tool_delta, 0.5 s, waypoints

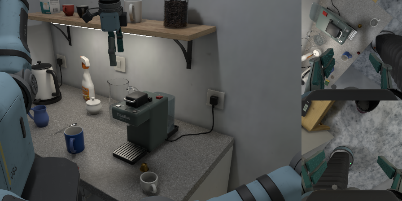R 232 482 310, 0 100 0, 16 0 -99, 120. L -116 234 883, 2 98 20, -1 20 -98, 88. Camera 698, 0 41 91, 100 1 0

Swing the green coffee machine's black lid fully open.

R500500500 L507476548531505525476
